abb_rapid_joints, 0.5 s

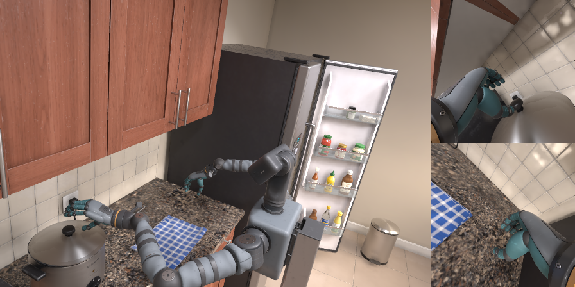R joints 104 67 -112 82 93 -40 5, 549 -351 1032, 7 1 -100, 98 18 7, 52, tips 15 13 124, 21 80 125, 4 80 125, -13 81 122, -27 83 109. L joints 77 60 -71 100 1 -60 80, 631 335 1200, 73 29 -62, -58 -23 -78, 64, tips 15 -7 124, 21 -86 125, 4 -86 125, -13 -87 122, -28 -89 109. Torso joints 795. Camera -118 1004 1886, 37 -86 -35, -89 -43 14
T_ROB_R: MoveAbsJ [103.9,67.0,-112.4,82.1,93.1,-40.1,5.3], vmax, fine, tool0;
T_ROB_R: g_MoveTo 51.5;
T_ROB_R: Set_thumb [15.2,13.4,124.1];
T_ROB_R: Set_index [20.7,79.8,125.3];
T_ROB_R: Set_middle [3.9,80.0,125.1];
T_ROB_R: Set_ring [-12.7,81.0,122.0];
T_ROB_R: Set_little [-27.3,83.2,109.4];
T_ROB_L: MoveAbsJ [76.6,60.3,-71.3,100.0,0.7,-60.3,80.2], vmax, fine, tool0;
T_ROB_L: g_MoveTo 63.9;
T_ROB_L: Set_thumb [15.0,-7.0,124.5];
T_ROB_L: Set_index [20.6,-85.8,125.0];
T_ROB_L: Set_middle [3.9,-85.9,124.9];
T_ROB_L: Set_ring [-12.5,-86.8,121.7];
T_ROB_L: Set_little [-28.0,-88.9,108.9];
Set_torso [795.0];

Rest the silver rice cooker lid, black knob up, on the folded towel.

T_ROB_R: g_MoveTo 51.8;
T_ROB_R: Set_thumb [15.3,13.1,124.1];
T_ROB_R: Set_index [20.7,80.0,125.3];
T_ROB_R: Set_middle [3.8,79.5,125.1];
T_ROB_R: Set_ring [-12.7,81.3,122.0];
T_ROB_R: Set_little [-27.5,83.3,109.4];
T_ROB_L: MoveAbsJ [87.1,55.3,-70.3,85.7,32.5,-60.0,55.7], vmax, fine, tool0;
T_ROB_L: g_MoveTo 64.5;
T_ROB_L: Set_thumb [15.1,-6.6,124.4];
T_ROB_L: Set_index [20.6,-86.1,125.0];
T_ROB_L: Set_middle [3.9,-86.2,124.9];
T_ROB_L: Set_ring [-12.5,-86.8,121.6];
T_ROB_L: Set_little [-27.9,-88.8,108.9];
